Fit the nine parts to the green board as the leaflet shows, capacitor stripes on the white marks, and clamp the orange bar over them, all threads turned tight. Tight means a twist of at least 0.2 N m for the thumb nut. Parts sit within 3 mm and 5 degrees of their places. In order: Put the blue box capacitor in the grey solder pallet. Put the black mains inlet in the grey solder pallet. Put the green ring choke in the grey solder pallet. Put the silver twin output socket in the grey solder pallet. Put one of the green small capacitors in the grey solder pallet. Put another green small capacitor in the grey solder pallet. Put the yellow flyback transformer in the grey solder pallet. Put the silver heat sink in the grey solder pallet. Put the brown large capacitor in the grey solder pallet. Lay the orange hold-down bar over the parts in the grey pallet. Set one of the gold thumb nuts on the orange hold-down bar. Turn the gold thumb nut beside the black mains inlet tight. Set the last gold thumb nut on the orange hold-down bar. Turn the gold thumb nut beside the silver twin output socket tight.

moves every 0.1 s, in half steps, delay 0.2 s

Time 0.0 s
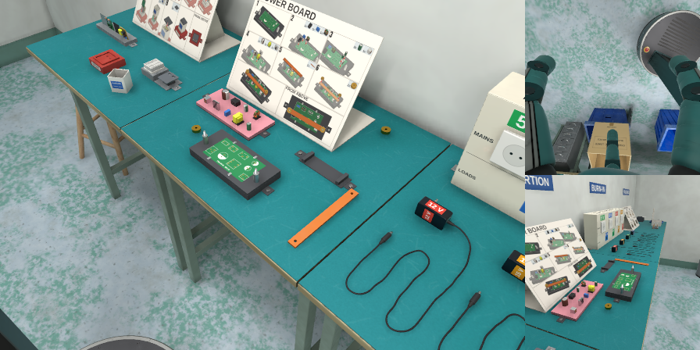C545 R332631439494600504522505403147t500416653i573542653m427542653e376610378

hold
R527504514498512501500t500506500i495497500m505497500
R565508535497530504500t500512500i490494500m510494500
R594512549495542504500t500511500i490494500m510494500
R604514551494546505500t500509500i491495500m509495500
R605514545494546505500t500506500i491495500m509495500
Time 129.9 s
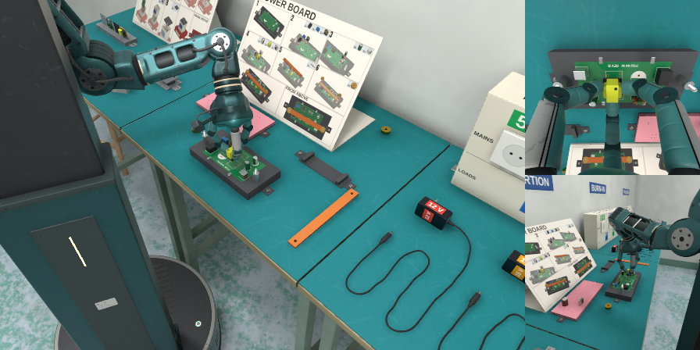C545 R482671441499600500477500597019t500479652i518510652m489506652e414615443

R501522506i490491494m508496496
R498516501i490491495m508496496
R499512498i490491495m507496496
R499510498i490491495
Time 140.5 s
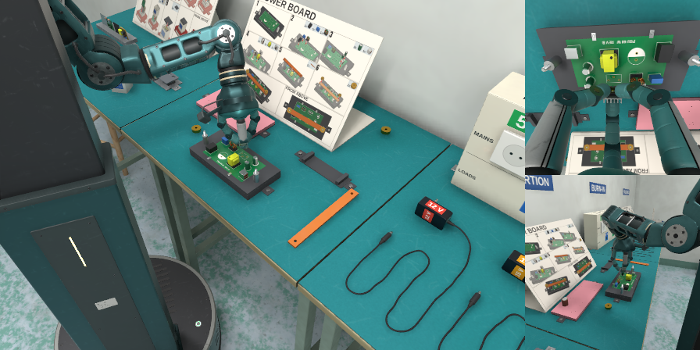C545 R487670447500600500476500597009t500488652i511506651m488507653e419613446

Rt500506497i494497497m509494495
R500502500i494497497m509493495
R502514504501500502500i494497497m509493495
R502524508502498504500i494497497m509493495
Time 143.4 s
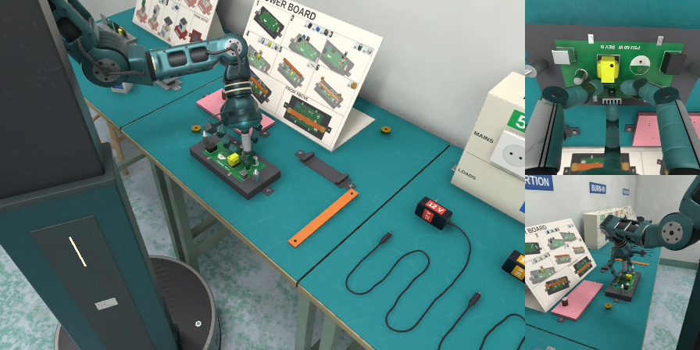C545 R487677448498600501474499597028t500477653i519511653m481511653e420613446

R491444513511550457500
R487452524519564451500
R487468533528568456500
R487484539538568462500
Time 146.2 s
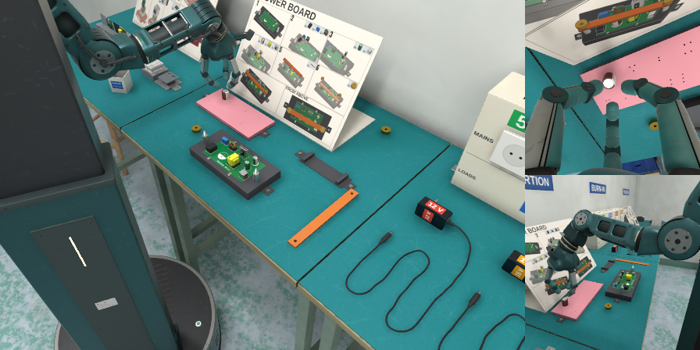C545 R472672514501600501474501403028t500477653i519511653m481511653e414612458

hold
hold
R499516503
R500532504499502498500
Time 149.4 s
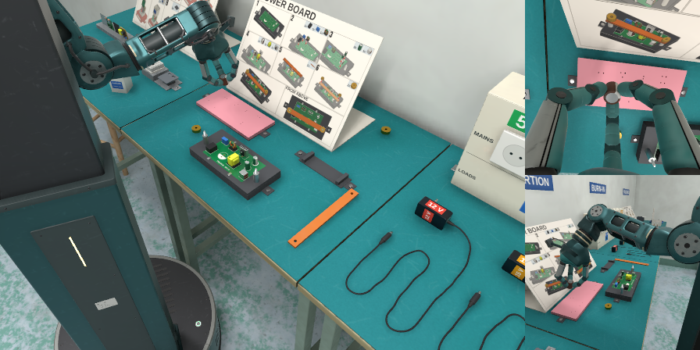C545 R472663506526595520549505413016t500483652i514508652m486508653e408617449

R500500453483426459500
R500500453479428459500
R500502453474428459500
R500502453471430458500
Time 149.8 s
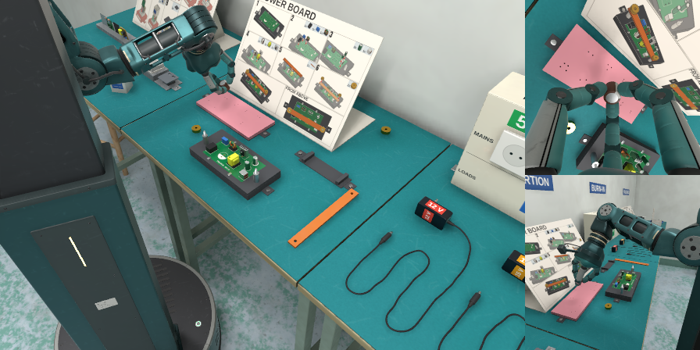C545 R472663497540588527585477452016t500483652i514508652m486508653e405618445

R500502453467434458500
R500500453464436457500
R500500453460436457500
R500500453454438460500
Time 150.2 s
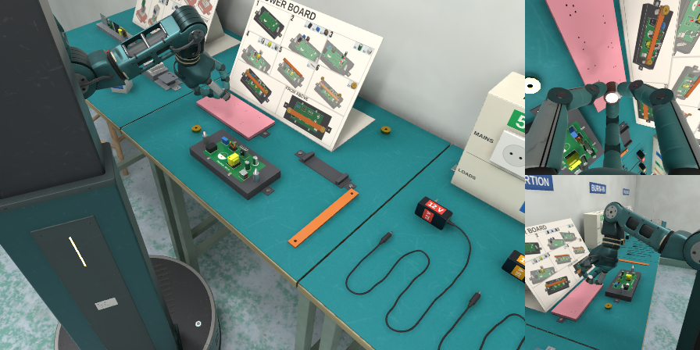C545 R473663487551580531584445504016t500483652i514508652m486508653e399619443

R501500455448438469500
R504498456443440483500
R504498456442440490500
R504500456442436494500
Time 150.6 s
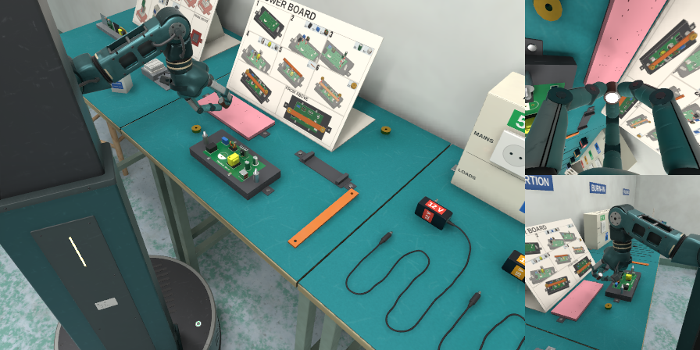C545 R473663477555579527556441558016t500483652i514508652m486508653e394620441

R503500454444434498500
R503498454447434501500
R504500456450430502500
R504500456452428505500
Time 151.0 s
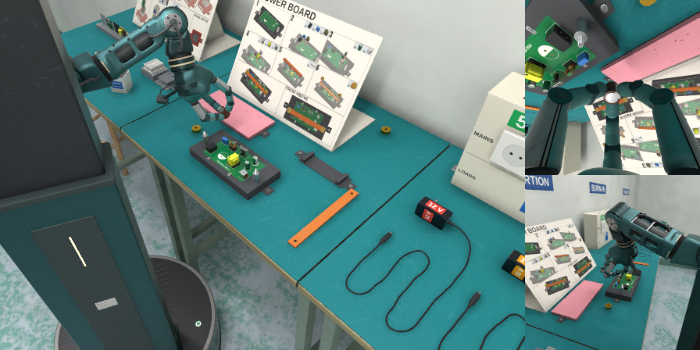C545 R473663467546587518517472594016t500483652i514508652m486508653e394620441

R502500457455428508500
R503500459460426510500
R504502461464424513500
R502504462467422515500
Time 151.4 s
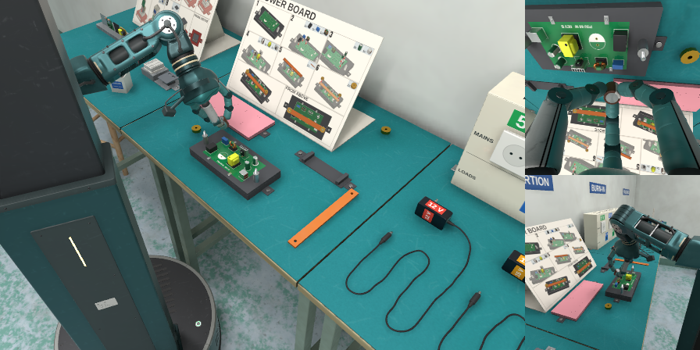C545 R474663458533594510465502594016t500483652i514508652m486508653e391621439

R503508463472422520500
R503516468476422525500
R504526476482422528500
R504534480487426528500i490493494m511492494
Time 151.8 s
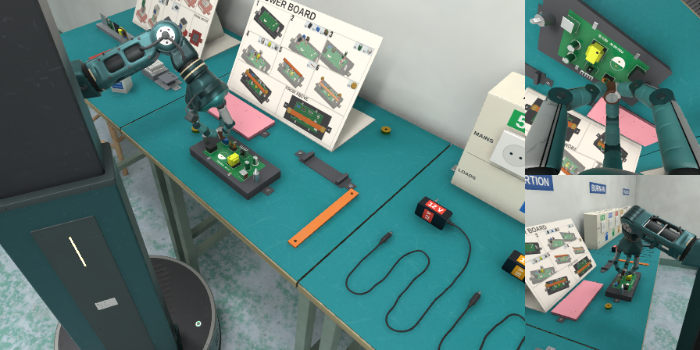C545 R474665450514599504420510559016t500483652i514508652m486508653e390621438

R504522489493452519500i490493494m511492494
R500508496i490493494m511492494
Ri490493495m511492494
Ri490493495m511492494
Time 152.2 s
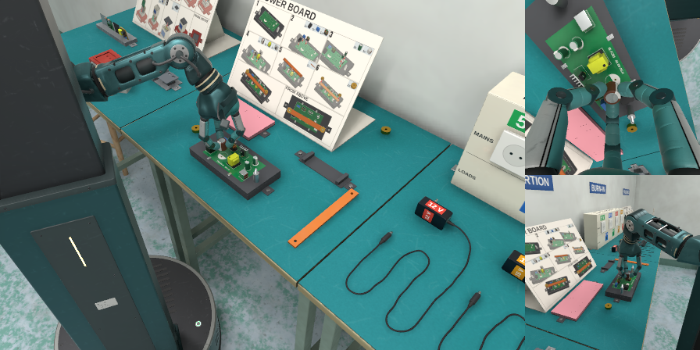C545 R474670448499600500404499526016t500483652i514508652m486508653e394620438

Ri490493495m511492494
Ri490492494m511492494
R501508502i490492494m511492494
R500522504501498497500i490492494m511492494
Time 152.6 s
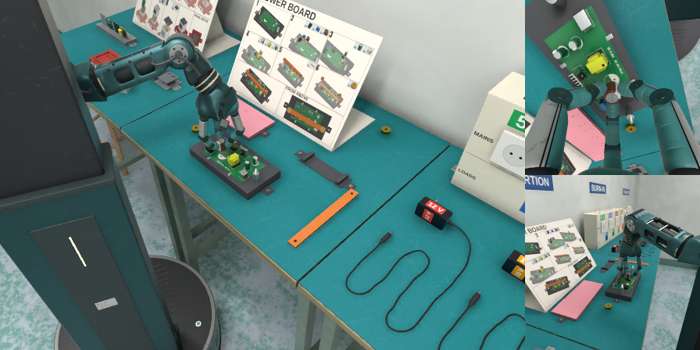C545 R474670447500600500404500527016t500483652i514508652m486508653e393621438

R498528505i490492494m511492494
R496524502i490492494m511492494
R498516501i490492495m511492494
R500512500i490492495m511492494
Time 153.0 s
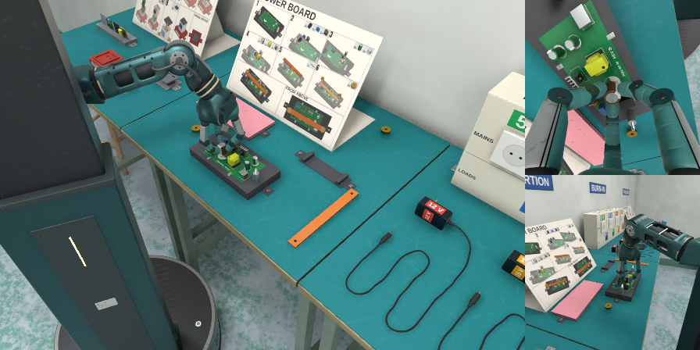C545 R474674448501600501403501526016t500483652i514508652m486508653e392621437

R502508499i490492495m511492494
R500508500i490492494m511492494
R500506500i490492494m511492494
R500504500i490492494m511492494
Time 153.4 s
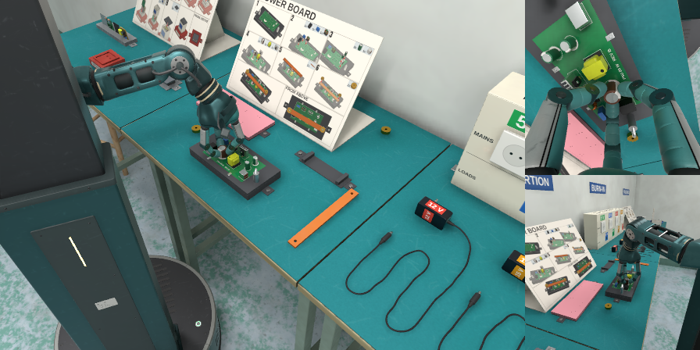C545 R474676448501600501403501526016t500483652i514508652m486508653e392621437

Ri490492494m511492494
Ri490492494m511492494
Ri491492495m511492494
Rt500504498i495496497m505496497
Rt500499500i499500500m501500500
Ri501500500m499500500
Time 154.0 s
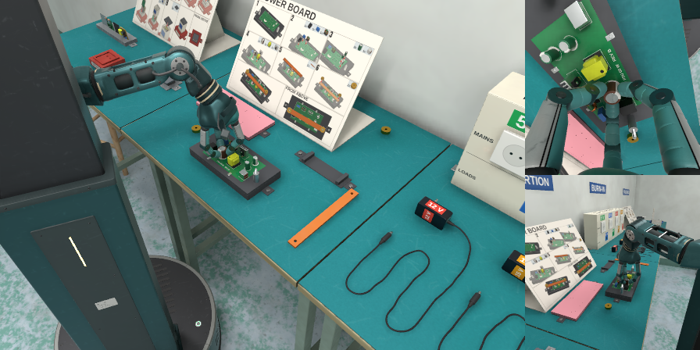C545 R474677448501600501403501526018t500482652i515509652m485509653e392621437

Rt500498500i501501500m499501500
Rt500498500i502501500m498501500
Rt500497500i502501500m498501500
Rt500497500i504502500m496503500
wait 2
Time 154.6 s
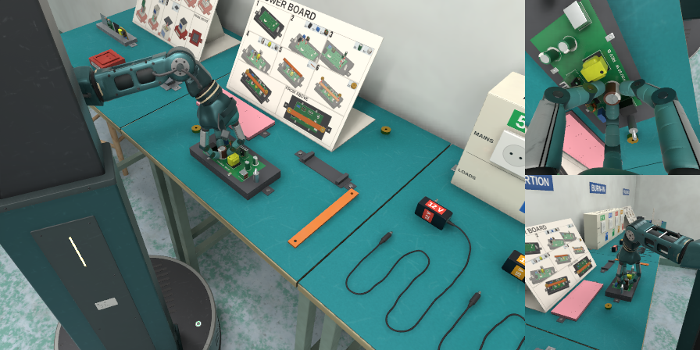C545 R474677448501600501403501526023t500479652i517510652m483510653e392621437

Rt500499500
Rt500499500
hold
hold
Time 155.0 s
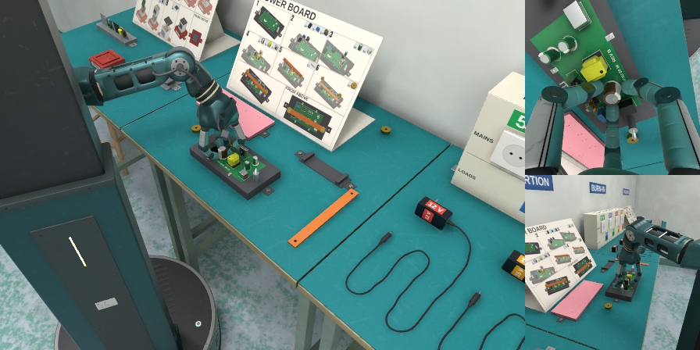C545 R474677448501600501403501526029t500477652i520511652m480512653e392621437

R500484500
R500468500501500497500
R497458499502500481500
R495454498503500465500
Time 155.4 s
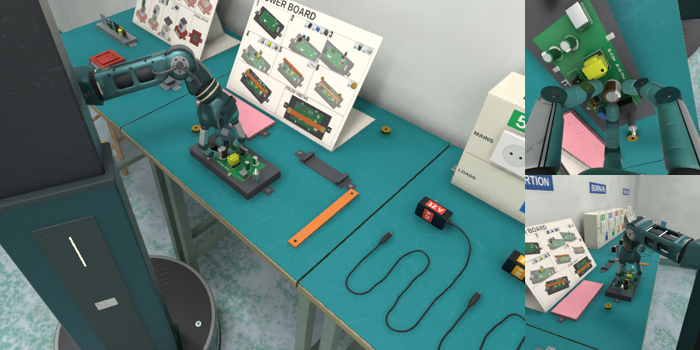C545 R474674448502600501403501526029t500477652i520511652m479512653e392621437

R493452499506500457500
R494452501506500457500
R496470500504500471500
hold
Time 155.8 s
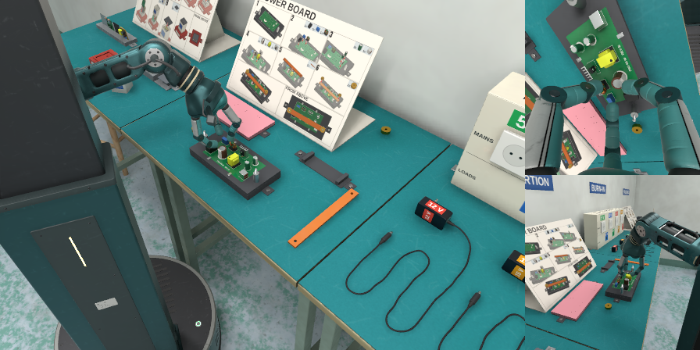C545 R474664448529596505407527527029t500477652i520511652m479512653e377621434

R504500500
hold
hold
hold
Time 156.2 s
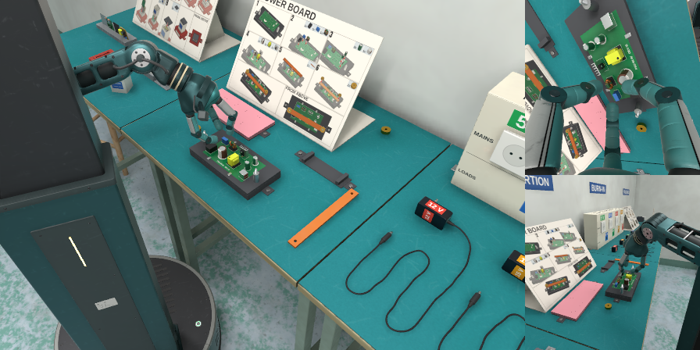C545 R474662448534594505409531527029t500477652i520511652m479512653e375621433

R497500499
R497500499
hold
hold
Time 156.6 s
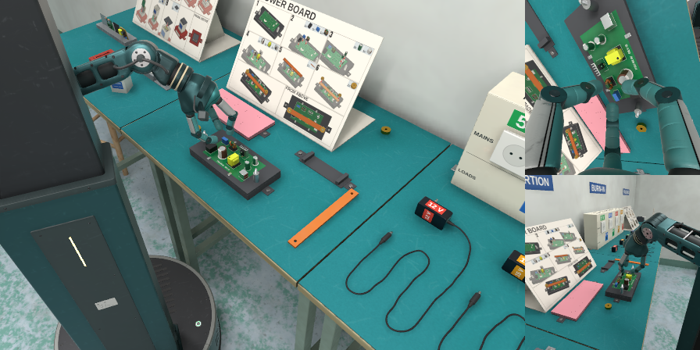C545 R474662448534594505409531527029t500477652i520511652m479512653e375620433

Ri501500500
Rt500491503i508505503m493504502
Rt500473506i525514506m476514505
Rt500454504i541524503m459524503
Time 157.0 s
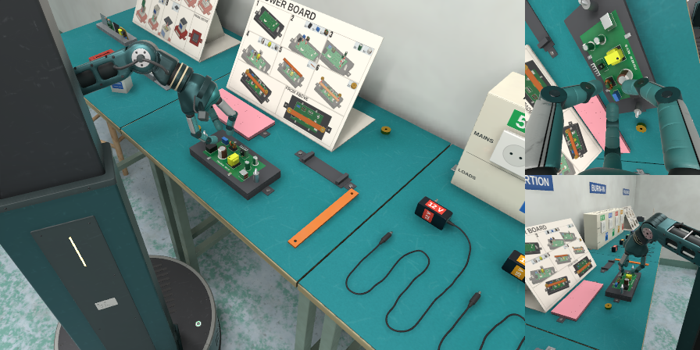C545 R474662448534594505409531527033t500475653i521512653m478513653e375620433

Rt500454498i544525497m456525497
Rt500467494i531518494m469518494
Rt500482495
hold
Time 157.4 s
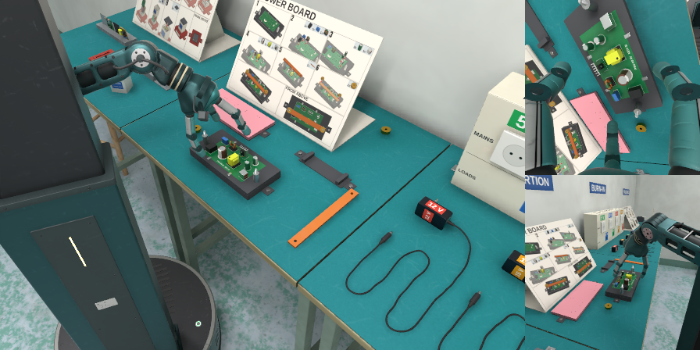C545 R474662448534594505409531527138t500423655i568539655m433539655e375620433

hold
Rt500500499
R503500501502504499500t500507500i498499500m502499500
R514494502509522500500t500514500i493496500m507496500
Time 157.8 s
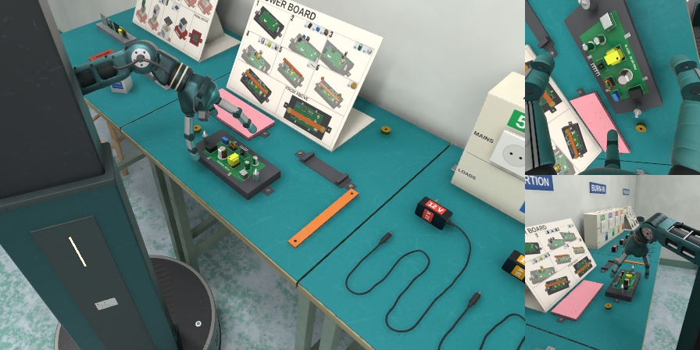C545 R474662448534594505409531527147t500415652i573542653m427542652e375620433

R529488506516542501500t500513500i490494500m511494500
R537486507521554501500t500509500i491495500m510494500
R538486506521556501500t500505500i491495500m510494500
R538486506521554501500t500504500i491495500m510494500
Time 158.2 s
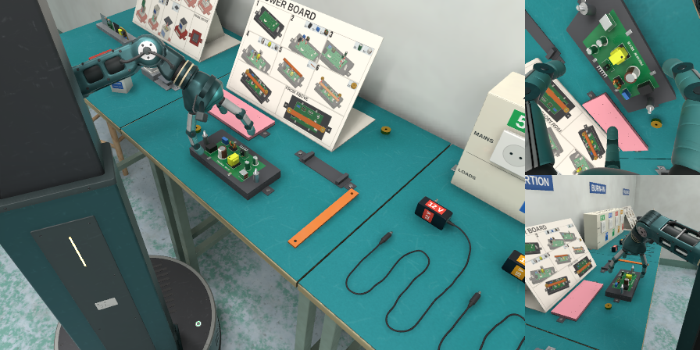C545 R479660449535594506419527552126t500430652i563536653m438536653e382621435

R537486507521554501500t500504500i491495500m510494500
R535486508521554501500t500505500i491495500m510494500
R534486506519550502500t500507500i491495500m510494500
R521490503512532501500t500508500i490494500m510494500
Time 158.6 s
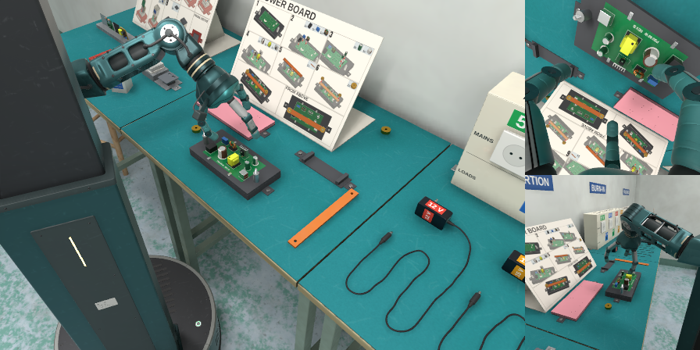C545 R486658450537593506446516583105t500436653i553530653m449529653e395620439

R509496500t500508500i490494500m510494498
R500500500t500508500i490494498m510494493
R498498501500500500500t500508500i490494492m510494489
Rt500509500i490494488m511494487
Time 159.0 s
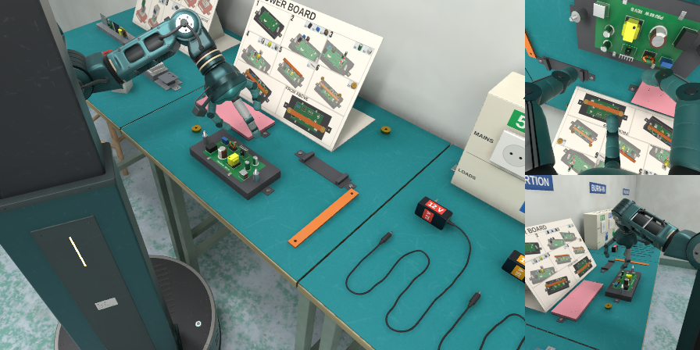C545 R489656451537593506459511590080t500446653i541523652m462522650e400619441

R500500500t500512494i490494486m504498493
Rt500512490i496498493m503498494
Rt500511487i497498495m502499497
Rt500509493
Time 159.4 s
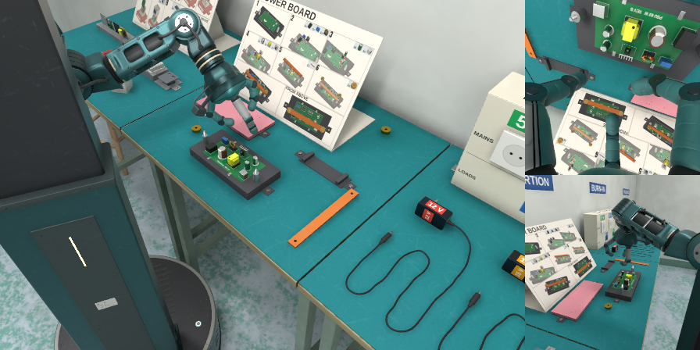C545 R489656451537593506459511590053t500460647i528516638m471516638e400619441

R502500499t500504501i495497497m504497498
Rt500499501i499500500m501500500
Rt500501496
Rt500502496
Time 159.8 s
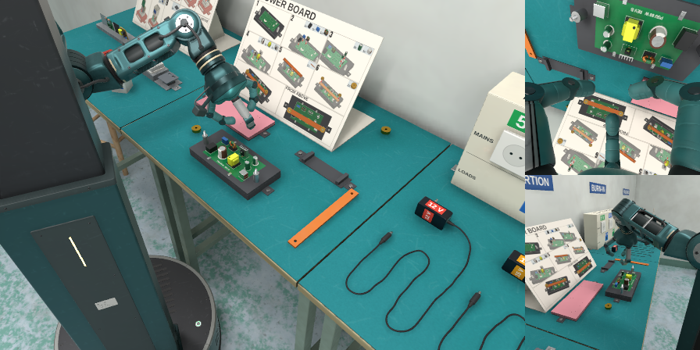C545 R490656451537593506459511590044t500467642i525515636m475514635e400619441

Rt500501499i497498499m503499499
Rt500500499i501500500m499500500 B498500504
Rt500501498 B492500515
Rm498501501 B484500531
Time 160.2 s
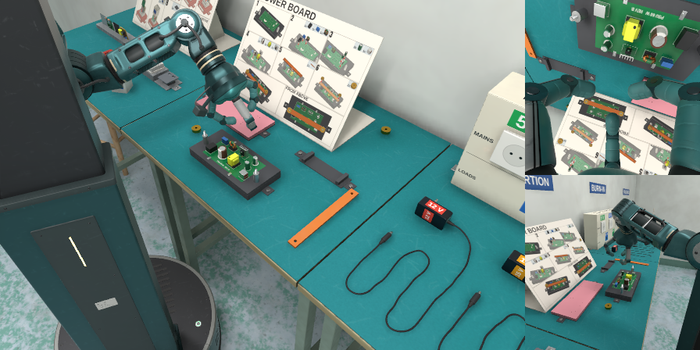C545 R490656451537593506458511590042t500468639i525514636m475514636e400619441

R499500498 B476499548
B469498562
B464498570
B462497573
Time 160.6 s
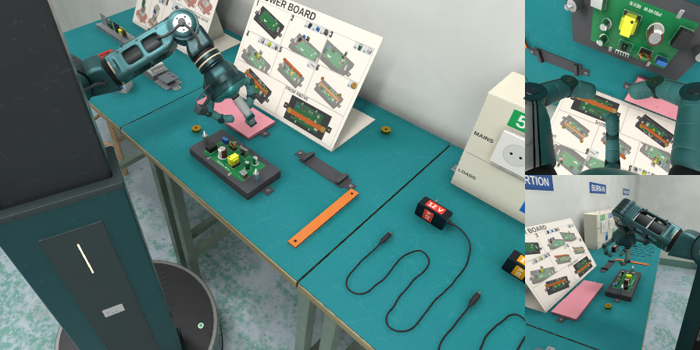C545 R488656455536593510448511585044t500469637i527515636m474515636e401619434

R501502502 B463497573
B465498568
B470498558
R501500502 B476498547
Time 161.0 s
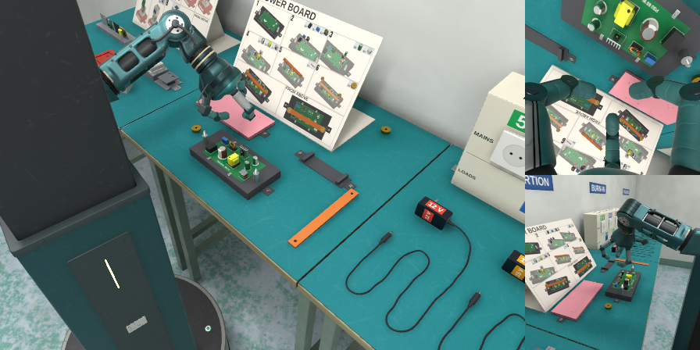C545 R485657459533593518432511572044t500469637i527515636m474515636e403619421

B484499531
B492499512
R498500501 B493499500
B484500493
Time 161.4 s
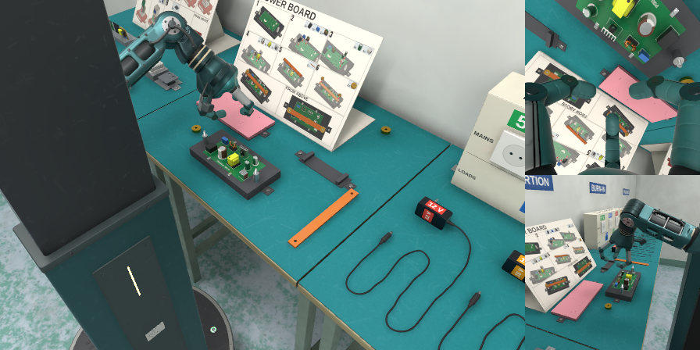C545 R483657461531593521424511565044t500469637i527515636m474515636e406619416

B470500489
B457500487
B447500485
B440501482
